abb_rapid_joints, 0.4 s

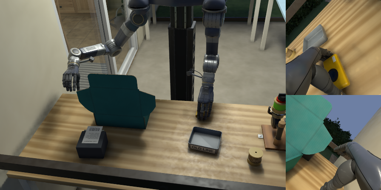R joints 83 44 -56 77 99 -54 -63, 551 -442 165, 60 23 -77, 72 27 64, 96, tips 15 -12 123, 21 106 124, 4 106 125, -12 107 122, -28 104 102. L joints -4 -5 7 117 4 -75 -5, 418 206 17, 0 0 -100, -100 4 0, 96, tips 15 16 121, 21 -107 123, 4 -107 124, -13 -105 121, -28 -105 102. Torso joints 551. Camera 1606 329 1030, -75 -28 -60, -29 95 -9
T_ROB_R: MoveAbsJ [83.1,44.1,-56.0,77.3,99.4,-53.9,-63.1], vmax, fine, tool0;
T_ROB_R: g_MoveTo 96.0;
T_ROB_R: Set_thumb [15.3,-12.3,122.8];
T_ROB_R: Set_index [20.6,105.6,124.2];
T_ROB_R: Set_middle [3.7,106.2,125.1];
T_ROB_R: Set_ring [-12.1,106.7,122.0];
T_ROB_R: Set_little [-27.8,104.2,101.7];
T_ROB_L: MoveAbsJ [-3.6,-5.1,7.3,116.8,4.1,-74.9,-5.2], vmax, fine, tool0;
T_ROB_L: g_MoveTo 96.0;
T_ROB_L: Set_thumb [14.9,16.3,121.1];
T_ROB_L: Set_index [21.3,-107.5,123.4];
T_ROB_L: Set_middle [4.0,-107.4,124.3];
T_ROB_L: Set_ring [-12.5,-105.4,120.7];
T_ROB_L: Set_little [-28.4,-104.9,101.9];
Set_torso [551.1];

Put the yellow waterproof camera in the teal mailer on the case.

T_ROB_R: Set_thumb [15.3,-11.9,122.7];
T_ROB_R: Set_index [20.6,105.9,124.1];
T_ROB_R: Set_middle [3.7,106.3,124.5];
T_ROB_R: Set_ring [-12.1,106.6,122.0];
T_ROB_L: g_MoveTo 85.6;
T_ROB_L: Set_thumb [15.0,12.0,123.0];
T_ROB_L: Set_index [21.3,-102.6,124.5];
T_ROB_L: Set_middle [4.0,-97.5,125.4];
T_ROB_L: Set_ring [-12.6,-99.5,121.3];
T_ROB_L: Set_little [-27.3,-95.5,106.8];
